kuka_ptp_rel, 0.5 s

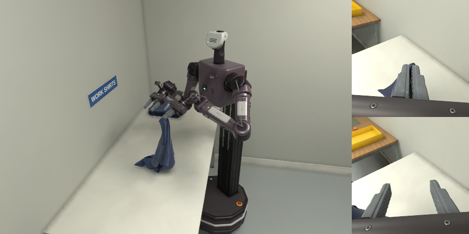R joints 8 12 -13 134 -25 -70 38, 539 -96 1240, 88 23 -41, 23 -97 -5, 60. L joints 45 43 -64 135 17 -83 58, 518 70 1239, 91 -8 -40, -5 -100 8, 3. Torso joints 874. Base. Camera 1125 1192 1909, -46 -76 -47, -84 54 -4

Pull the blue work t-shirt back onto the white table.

R: PTP_REL {A1 -2.00, A2 -0.91, A3 2.15, A4 0.71, A5 -2.05, A6 2.17, A7 -0.93}
L: PTP_REL {A1 0.83, A2 -2.86, A3 3.90, A4 -0.06, A5 -0.58, A6 -2.36, A7 -3.19}
L: GRIP(0.0)
